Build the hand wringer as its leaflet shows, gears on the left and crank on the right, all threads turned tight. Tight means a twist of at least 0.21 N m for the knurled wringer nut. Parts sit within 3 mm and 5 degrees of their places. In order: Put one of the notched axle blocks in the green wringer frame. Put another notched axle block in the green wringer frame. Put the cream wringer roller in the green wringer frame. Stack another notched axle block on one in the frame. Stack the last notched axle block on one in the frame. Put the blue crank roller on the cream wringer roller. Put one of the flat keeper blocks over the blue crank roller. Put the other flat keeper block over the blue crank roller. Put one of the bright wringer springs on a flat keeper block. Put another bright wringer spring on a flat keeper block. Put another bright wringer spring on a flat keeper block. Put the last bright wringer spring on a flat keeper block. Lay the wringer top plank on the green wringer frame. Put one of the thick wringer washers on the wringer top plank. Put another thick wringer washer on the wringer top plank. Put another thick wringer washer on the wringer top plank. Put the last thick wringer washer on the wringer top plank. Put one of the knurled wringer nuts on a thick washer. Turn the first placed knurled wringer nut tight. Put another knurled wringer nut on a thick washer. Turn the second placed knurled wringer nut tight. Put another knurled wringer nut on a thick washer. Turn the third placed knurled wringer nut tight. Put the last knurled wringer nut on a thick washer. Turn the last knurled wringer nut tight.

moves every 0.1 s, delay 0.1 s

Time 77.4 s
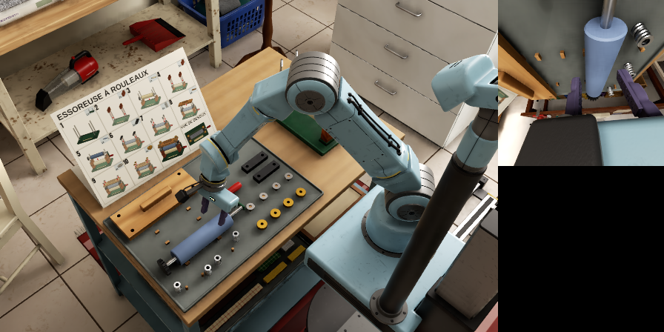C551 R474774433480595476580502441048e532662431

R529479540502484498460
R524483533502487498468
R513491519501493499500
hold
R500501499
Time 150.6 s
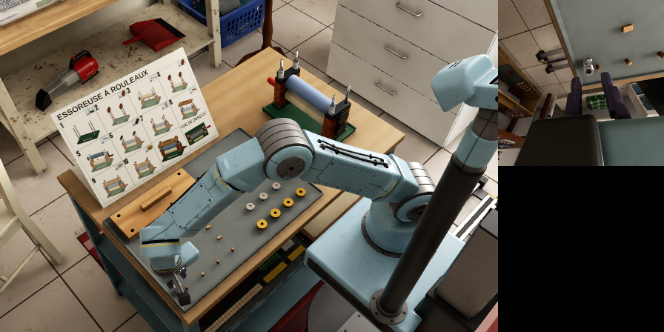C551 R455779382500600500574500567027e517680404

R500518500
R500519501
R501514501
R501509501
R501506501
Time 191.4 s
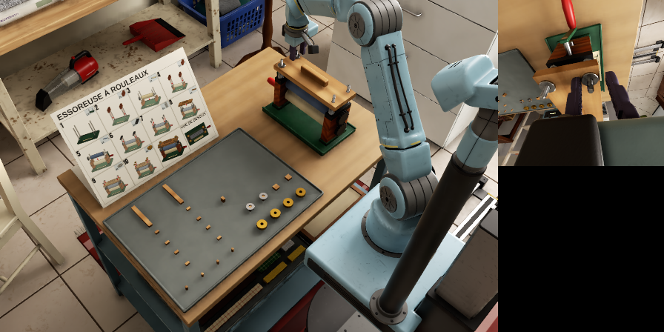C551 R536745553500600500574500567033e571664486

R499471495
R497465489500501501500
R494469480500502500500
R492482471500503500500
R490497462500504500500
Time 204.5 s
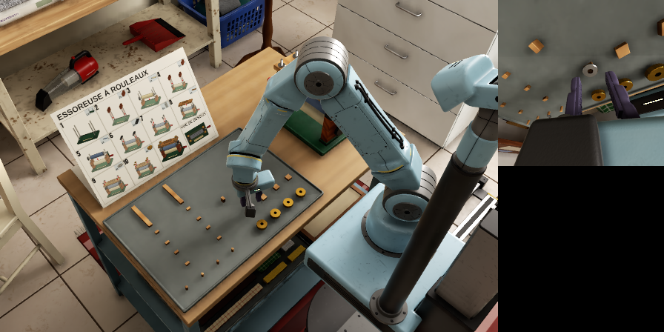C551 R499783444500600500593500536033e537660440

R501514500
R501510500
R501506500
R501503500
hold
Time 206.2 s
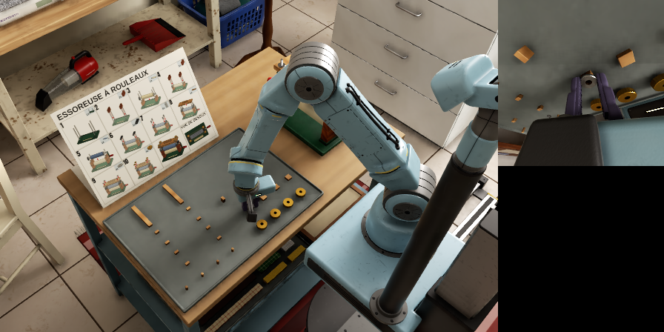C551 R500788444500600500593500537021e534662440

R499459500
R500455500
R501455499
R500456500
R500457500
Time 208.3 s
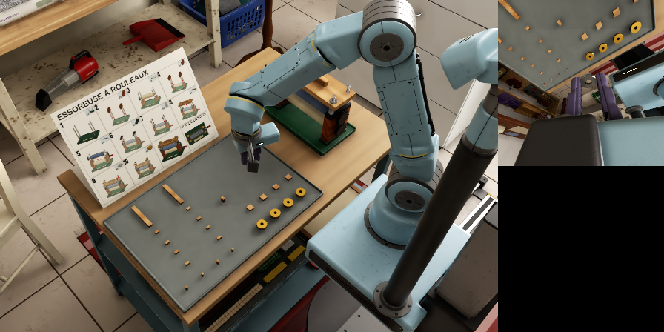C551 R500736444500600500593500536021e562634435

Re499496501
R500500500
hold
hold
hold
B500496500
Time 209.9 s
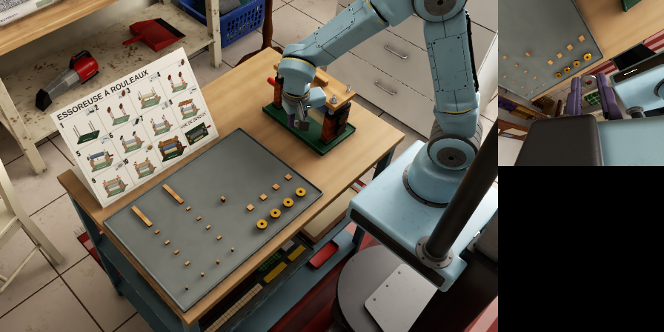C551 R532735475500600500593500536021e591631464

B500444500
B500452500
B500461500
B500470500
B500481499
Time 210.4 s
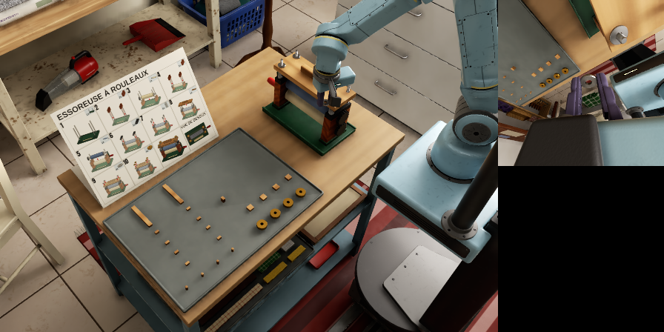C551 R552735494500600500593500536021e612631484

B500492500
hold
hold
hold
hold
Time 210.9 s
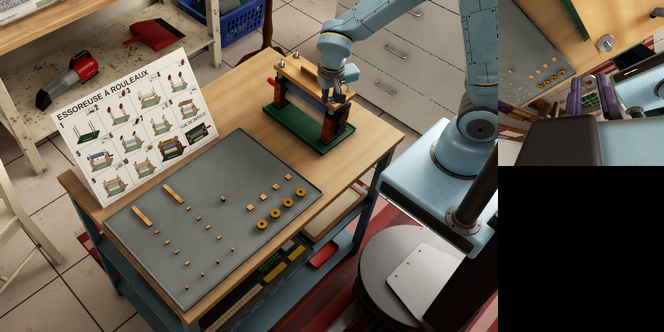C551 R554735496500600500593500536021e616631488

hold
R503493503500498500500
R506486509500496500500
R514489519500491500500
R521498529500486500500
R525506534500483500500
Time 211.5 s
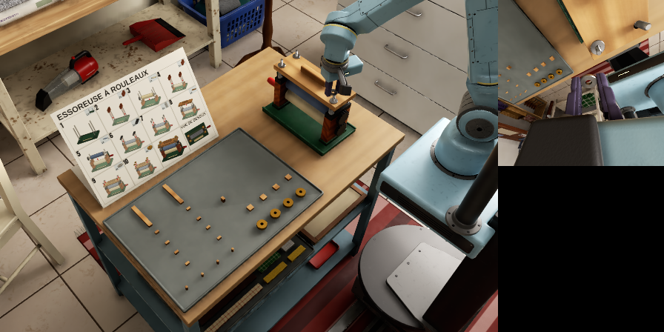C551 R557731500500600500590500543021e620630488

R525509534500483500500
R520509528500486500500
R514507519501491500500
R508504511501495500500
R504502506500497500500
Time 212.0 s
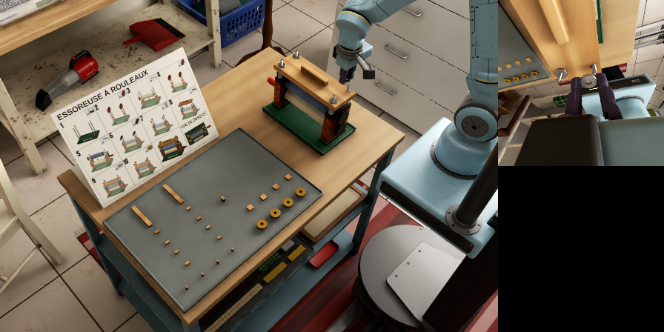C551 R569735516500600500576500565021e624629493

R501501503
hold
R500500500
hold
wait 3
R504506495
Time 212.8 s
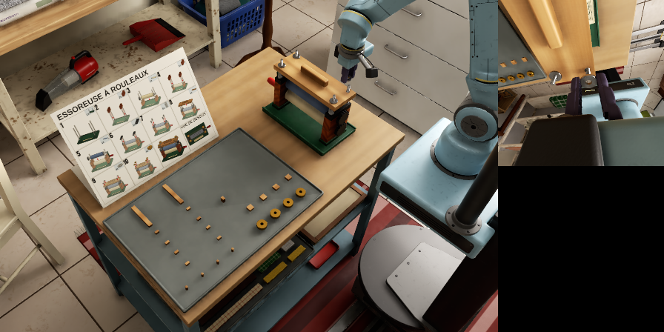C551 R570736518500600500574500567021e625629494

R507511491
R504511494
R500508500
R499506502
R500506500
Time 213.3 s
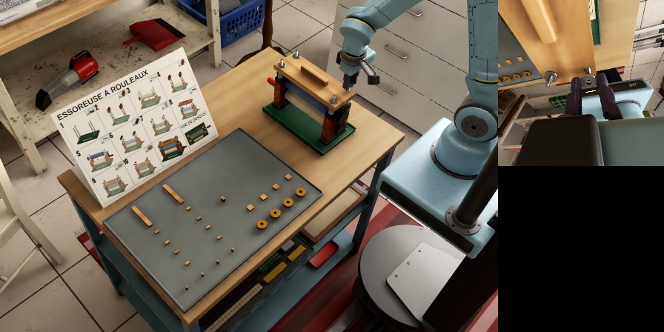C551 R571740515500600500574500567021e623630494

R501509499
R500512500
R500510500
R500506500
hold
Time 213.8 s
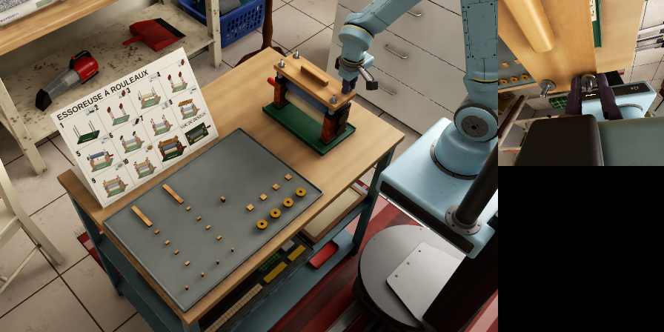C551 R571745515500600500574500567021e620631496

hold
hold
R500501500500500500512
hold
hold
hold
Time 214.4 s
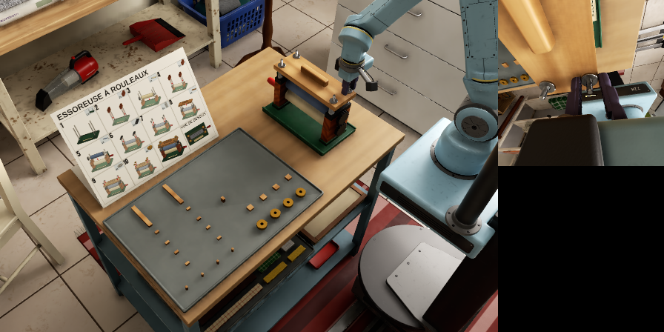C551 R571746515500600500574500567030e619631496

R500500500
R499500499
R498494498
R497483498
R496476492500498500500
R492478483500496500500
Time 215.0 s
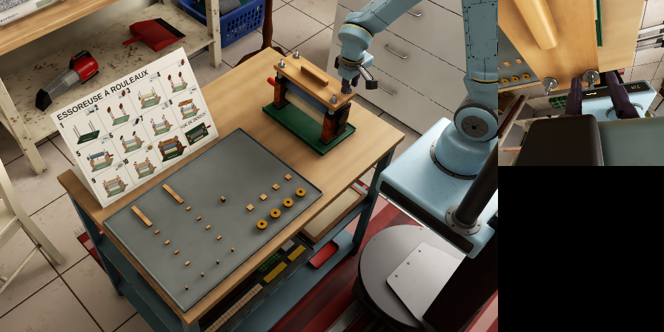C551 R570742515500600500574500567033e622630495

R484485472500495500500
R479493461500493500500
R476499455500491500500
R475504453500491500500
R475508453500491499505
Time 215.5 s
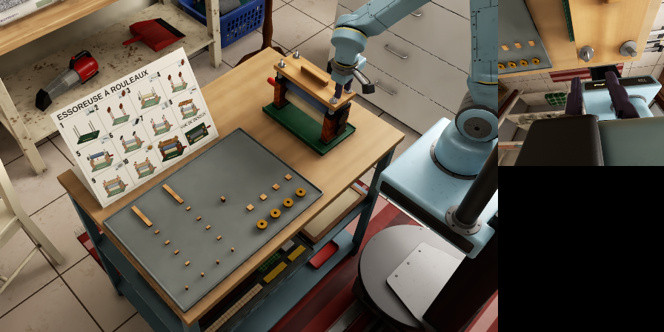C551 R562735498500600500566500575033e621629488

R476508454500491500500
R476508453499491500500
R476508454499491500500
R476512456500491500500
R477518457500492501500
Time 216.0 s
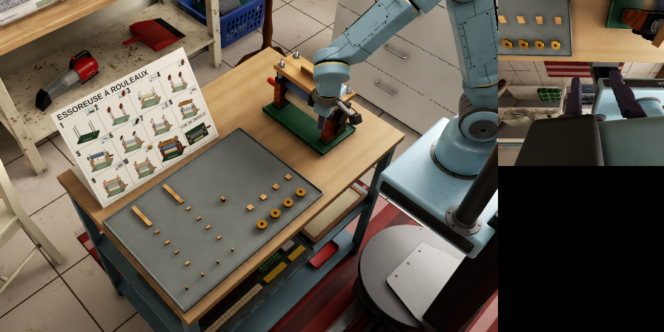C551 R548740473501600500552499585038e608634483

R480526462500493501500
R484536470500494500500
R489544479499496500500
R493549488499498500500
R497550495
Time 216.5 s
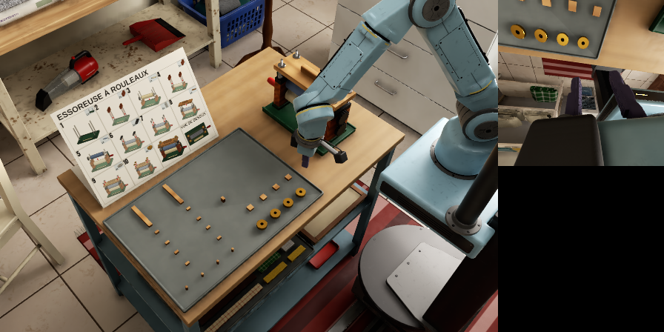C551 R538756454501600500541500591038e589645476

R499549498
R501542501
R501531501
R500519500
R500510500
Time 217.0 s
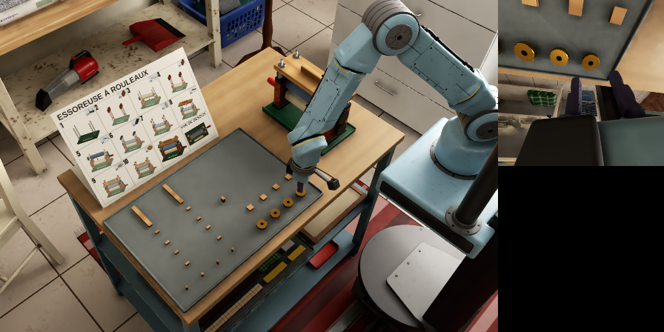C551 R538780453501600500541500591038e575659472

R500505501
hold
R500500500
hold
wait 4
R498509501
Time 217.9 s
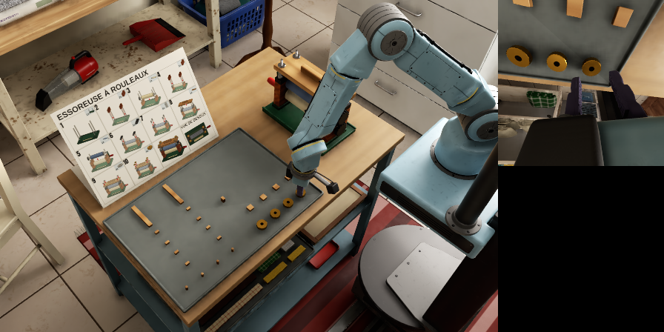C551 R538783453501600500541500591038e573661471

R497517502
R499518502
R501513502
R501508502
R500504501
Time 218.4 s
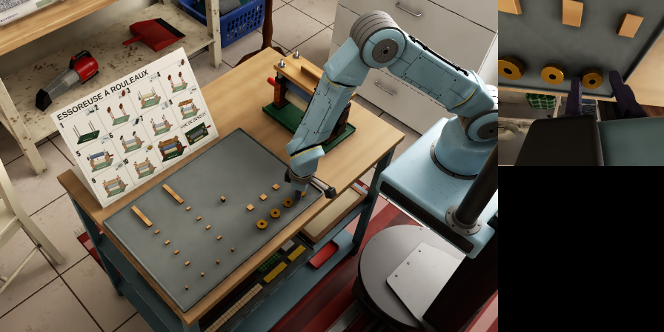C551 R537790454501600500541500591038e570665470

R500502501
hold
hold
R500500500500500500462
hold
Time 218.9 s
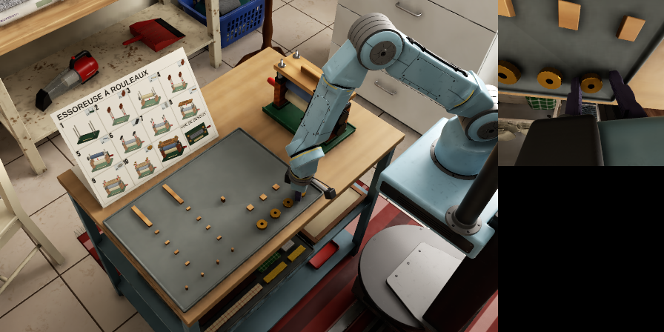C551 R537791454501600500541500591038e569666470

hold
hold
hold
hold
hold
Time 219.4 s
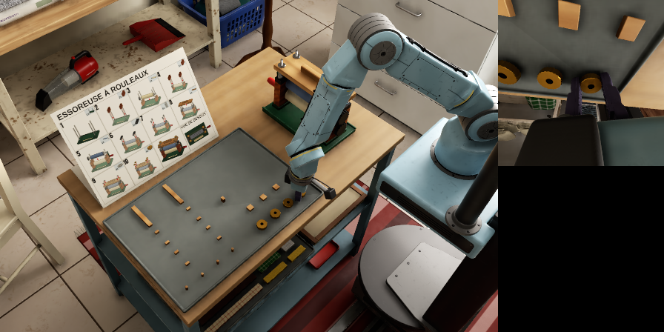C551 R537791454501600500540500591026e569666470

hold
R502487503500496500500
R505474507500490500500e514480515
R511465516500480500500e522473527
R516461525500469500500e528470536
R520460531500462500500e533470541
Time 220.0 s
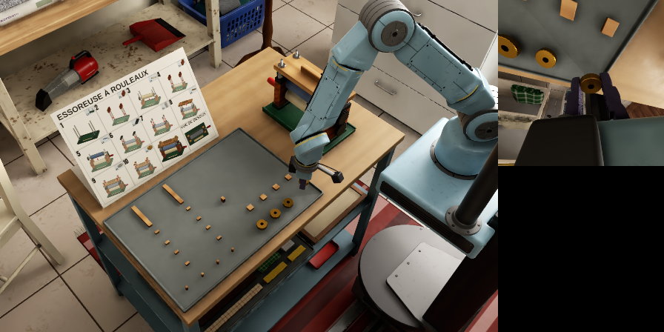C551 R540779459501600500519500598026e575659476

R521461533500461500500
R520464533500461500500
R520466531500461500500
R519469529500462500500
R519469529500463499500
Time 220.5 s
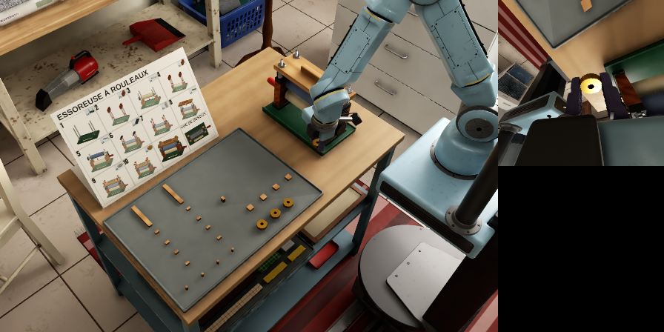C551 R552759476500600500448500585026e594644496

R518471528500466499500
R517471527500467500500
R517472526500467500500
R516473526500467500500
R515473525499468500500
